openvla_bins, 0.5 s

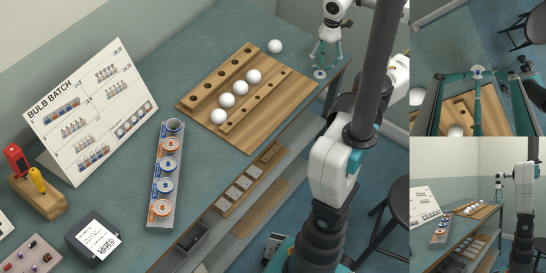R 438 -264 2030, 0 62 79, -6 79 -62, 21, tips 0 -17 200, 14 9 200, -15 9 200. Base. Camera 1488, 0 -61 -79

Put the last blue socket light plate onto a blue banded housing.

128 134 135 128 128 128 31 128 128 128 128 128 128 128 128 128 128 128 128
